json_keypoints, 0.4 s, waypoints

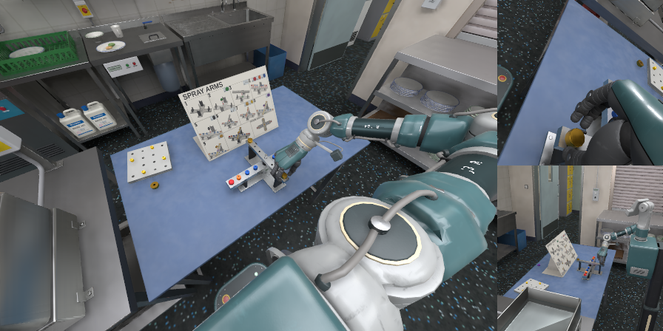R 307 -348 116, -2 1 -100, 20 98 0, 30, tips 16 24 124, 24 70 126, 7 69 125, -10 40 62, -21 39 56. Base. Head -35 54. Camera 110 -47 648, 48 -33 -81, -57 -82 0
{"arm": {"points": [309.3, -348.6, 236.0, 302.3, -372.6, 115.9, 312.2, -323.1, 116.1], "thumb": [15.5, 24.1, 124.5], "index": [23.6, 69.8, 125.7], "middle": [6.6, 69.4, 125.0], "ring": [-9.9, 39.8, 61.9], "little": [-21.3, 38.8, 56.2]}, "base": [0.0, 0.0, 0.000], "head": [-0.607, 0.949]}

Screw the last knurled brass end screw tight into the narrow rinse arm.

{"arm": {"points": [309.7, -345.5, 236.0, 321.9, -367.4, 116.0, 294.9, -324.9, 116.0], "thumb": [15.3, 24.0, 124.5], "index": [24.5, 69.5, 125.7], "ring": [-9.8, 40.1, 65.2], "little": [-20.6, 38.4, 57.4]}, "head": [-0.598, 0.947]}
